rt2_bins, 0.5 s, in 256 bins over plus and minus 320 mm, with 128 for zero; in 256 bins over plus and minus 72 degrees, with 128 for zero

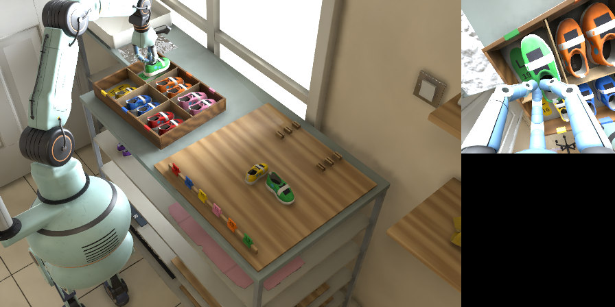R 234 -527 929, 3 -8 -100, -64 76 -8, 1, tips 0 -9 146, 9 5 146, -6 2 145. Base. Camera -1265 309 2144, 54 -45 -71, -63 -77 1

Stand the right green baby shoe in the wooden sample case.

0 128 128 109 127 128 128 255 128 128 128 128 128 128 128 128 128 128 128 128
